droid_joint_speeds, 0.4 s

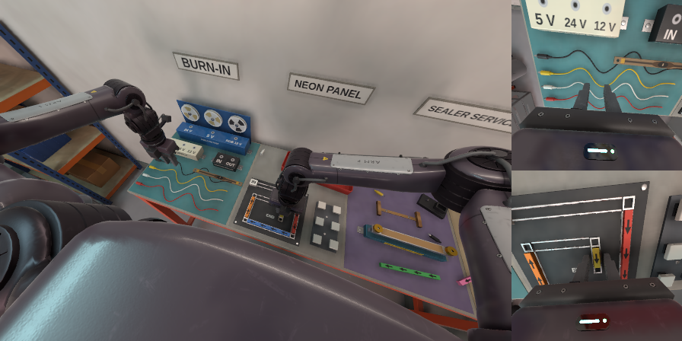R joints 84 11 -111 100 -69 -11 -3, 363 7 848, 0 0 -100, 3 -100 0, 26. L joints 109 89 -122 102 -77 -2 -75, 375 479 923, 0 0 -100, 3 -100 0, 26. Torso joints 775. Base. Camera 121 28 1473, 51 19 -84, 35 -94 0

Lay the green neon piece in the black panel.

[0.31, 0.25, 0.00, 0.40, -0.04, 0.18, 0.28, 0.71, 0.00, 0.00, 0.00, 0.01, -0.01, 0.00, 0.01, 0.76, -0.001, 0.000, 0.000, 0.000]
